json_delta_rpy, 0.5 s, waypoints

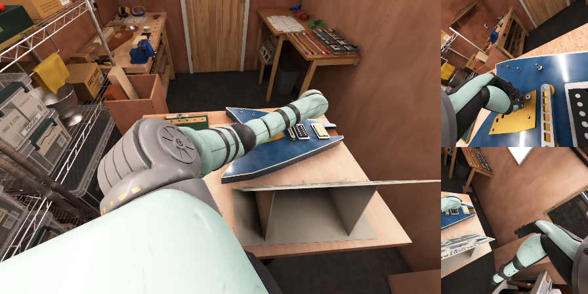R 340 38 574, 0 0 -100, 100 0 0, 81, tips 13 -10 103, 18 89 104, 3 90 105. L 523 454 63, 0 0 -100, 26 -97 0, 1, tips 12 -34 105, 20 -46 105, 5 -49 105. Base. Head 60 49. Camera 33 70 605, 32 57 -75, 87 -50 0

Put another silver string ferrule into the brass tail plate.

{"right": {"position": {"x": 0.2, "y": -0.4, "z": 0.0}, "rotation": {"roll": 0.2, "pitch": 0.1, "yaw": 0.0}, "thumb": {"thumb_x": 0.0, "thumb_y": 0.1, "thumb_z": 0.0}}, "left": {"position": {"x": -0.1, "y": -0.4, "z": -5.3}, "rotation": {"roll": 0.2, "pitch": 0.1, "yaw": -0.9}, "grip": 0.00, "thumb": {"thumb_x": 0.6, "thumb_y": -10.9, "thumb_z": -3.9}, "index": {"index_x": -1.4, "index_y": 5.2, "index_z": -1.9}, "middle": {"middle_x": 0.5, "middle_y": 4.7, "middle_z": -1.6}}, "base": {"forward": -0.3, "left": 0.3, "turn_left": 0.0}, "head": {"pan": -0.1, "tilt": -0.1}}
